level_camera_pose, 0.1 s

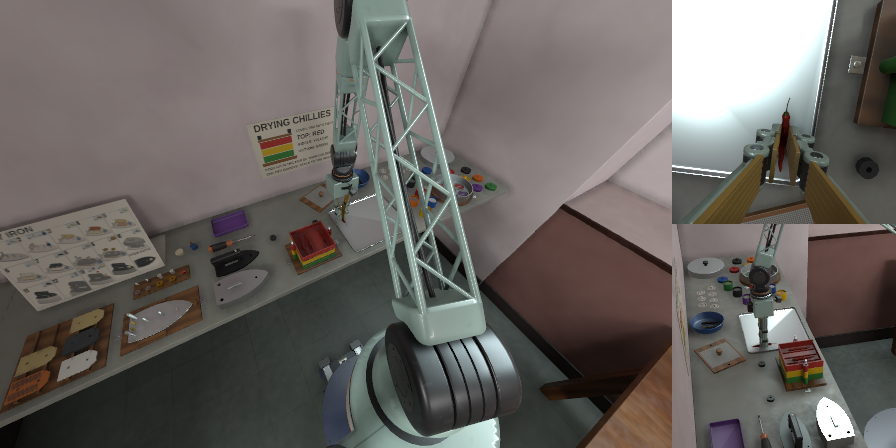R 28 809 767, 0 100 0, -89 0 -45, 11. Base. Head -28 49. Camera 838, 0 75 66, 100 0 0
R507702442500600500411500455011 B500500500 E500500

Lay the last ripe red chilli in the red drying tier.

R507699442500600500411500455009 E501499
